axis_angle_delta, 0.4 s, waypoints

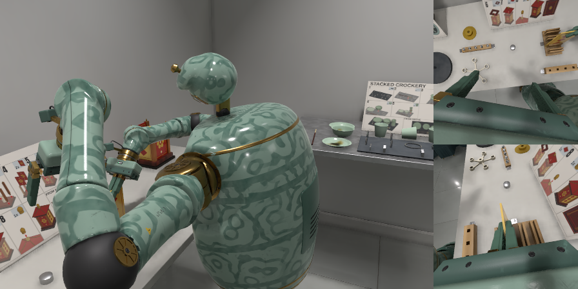R 477 76 136, 1 72 -70, 100 0 1, 3. L 307 375 328, 43 0 -90, -32 -93 -15, 110. Base. Camera -250 817 649, 41 -85 -33, -90 -43 -2

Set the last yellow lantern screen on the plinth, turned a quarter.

right position: -0.1 0.0 2.9; rotation: 0.08 0.93 0.37 0.3; gripper: 0.0
left position: 0.0 0.0 0.0
base: 0.0 0.0 0.0
